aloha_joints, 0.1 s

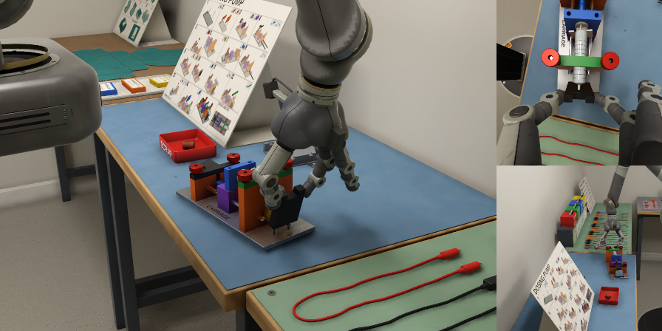R joints 7 39 -9 125 36 37 -74, 458 -32 93, -4 30 -95, 99 13 0, 46, tips 0 -36 176, 30 108 171, 0 34 178, -30 109 170. Torso joints 859. Camera -17 -755 494, 45 81 -38, 87 -49 -2
[0.126, 0.683, -0.162, 2.174, 0.626, 0.640, -1.290, 0.30, 0.000, -0.036, 0.176, 0.030, 0.108, 0.171, 0.000, 0.034, 0.178, -0.030, 0.109, 0.170, 0.859]

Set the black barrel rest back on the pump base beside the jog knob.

[0.147, 0.694, -0.149, 2.170, 0.636, 0.641, -1.312, 0.21, 0.000, -0.025, 0.173, 0.030, 0.107, 0.171, 0.000, 0.016, 0.173, -0.030, 0.109, 0.169, 0.859]
